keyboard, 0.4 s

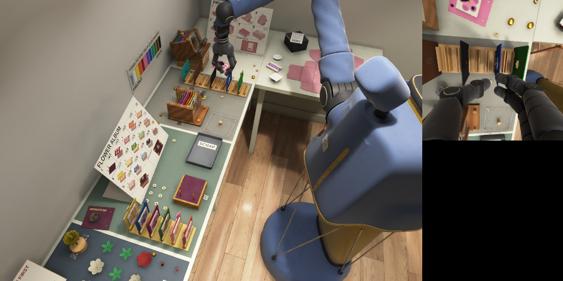R 80 1057 1322, 9 100 -4, 95 -10 -31, 7, tips 0 -16 177, 15 14 178, -15 14 178. Base. Camera 1204, 1 78 62, 100 -1 0

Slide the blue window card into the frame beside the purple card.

> d24 f7 w20 x1
